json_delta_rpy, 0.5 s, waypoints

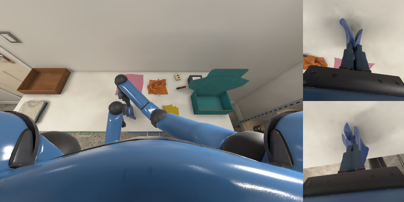R 441 182 141, -16 0 -99, -1 -100 0, 3. L 356 181 143, 25 0 -97, 1 100 0, 9. Base. Head 0 63. Camera 94 0 846, 46 0 -89, 0 -100 0

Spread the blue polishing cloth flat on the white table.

{"right": {"position": {"x": -17.9, "y": 35.7, "z": 5.3}, "rotation": {"roll": 0.4, "pitch": 0.5, "yaw": 0.1}, "grip": 0.06}, "left": {"position": {"x": -18.7, "y": 35.6, "z": 3.8}, "rotation": {"roll": 0.5, "pitch": 0.4, "yaw": 0.4}, "grip": 0.05}, "base": {"forward": 0.0, "left": -0.1, "turn_left": 0.0}}
